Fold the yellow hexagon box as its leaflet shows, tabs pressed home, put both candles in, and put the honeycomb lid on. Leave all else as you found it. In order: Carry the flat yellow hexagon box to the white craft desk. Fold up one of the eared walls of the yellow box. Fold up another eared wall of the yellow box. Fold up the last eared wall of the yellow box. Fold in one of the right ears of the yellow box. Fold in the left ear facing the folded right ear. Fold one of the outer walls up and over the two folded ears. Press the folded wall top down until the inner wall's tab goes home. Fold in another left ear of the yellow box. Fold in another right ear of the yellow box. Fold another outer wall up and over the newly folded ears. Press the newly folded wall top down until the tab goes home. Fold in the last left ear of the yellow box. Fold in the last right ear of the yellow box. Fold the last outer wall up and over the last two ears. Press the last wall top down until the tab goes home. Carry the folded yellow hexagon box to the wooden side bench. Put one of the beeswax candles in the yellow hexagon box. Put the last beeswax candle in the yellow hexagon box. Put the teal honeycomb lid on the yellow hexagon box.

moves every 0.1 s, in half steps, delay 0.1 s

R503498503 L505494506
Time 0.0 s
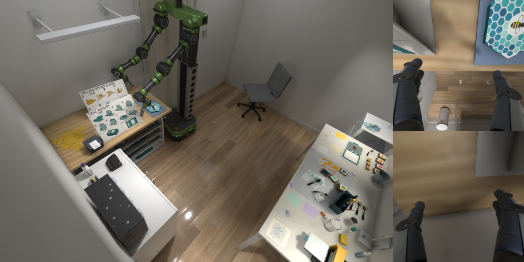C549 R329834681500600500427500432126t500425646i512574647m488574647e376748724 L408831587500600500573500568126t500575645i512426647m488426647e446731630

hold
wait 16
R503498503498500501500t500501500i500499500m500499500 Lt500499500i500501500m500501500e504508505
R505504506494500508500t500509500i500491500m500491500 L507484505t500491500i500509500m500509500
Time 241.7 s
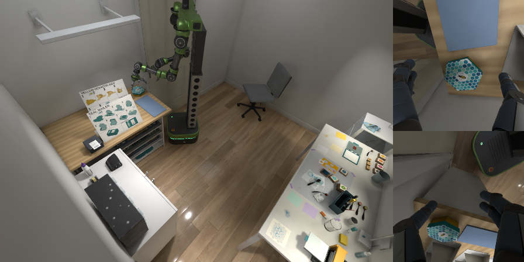C549 R399830733487598488594509468080t500450645i512548647m488548646e486768792 L370815669516598513419520446126t500585639i512416641m488416641e461769666

hold
hold
hold
hold
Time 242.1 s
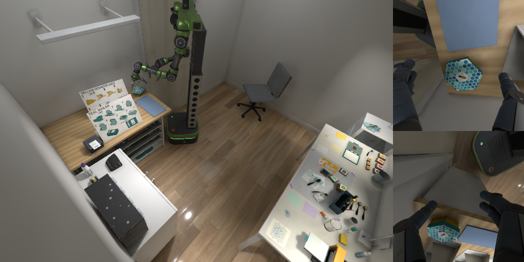C549 R399830733487598488594509468080t500450645i512548647m488548646e486768792 L371815669516598512419520446126t500585639i512416641m488416641e461769666

hold
hold
hold
hold
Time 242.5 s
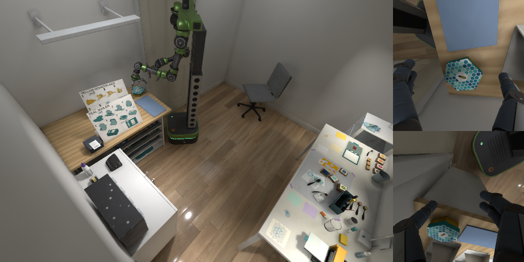C549 R399830733487598488594509468080t500450645i512548647m488548646e486768792 L371815669516598512419520445126t500585639i512416641m488416641e461769666

done
